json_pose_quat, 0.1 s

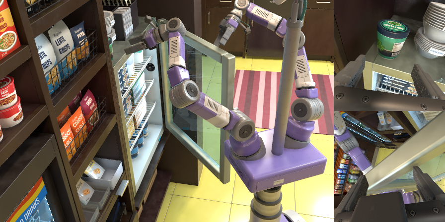R 336 140 756, -40 68 -61, 84 0 -54, 94. L 344 562 820, 35 87 -34, 93 -38 0, 94. Camera -1139 789 1437, 81 -20 -55, -28 -96 -6
{"right": {"position": [0.336, 0.140, 0.756], "rotation": [0.435, -0.706, -0.556, -0.062], "gripper": 0.094}, "left": {"position": [0.344, 0.562, 0.820], "rotation": [0.321, -0.679, -0.457, -0.477], "gripper": 0.094}}

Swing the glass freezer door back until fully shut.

{"right": {"position": [0.323, 0.183, 0.752], "rotation": [0.437, -0.668, -0.595, -0.094]}}
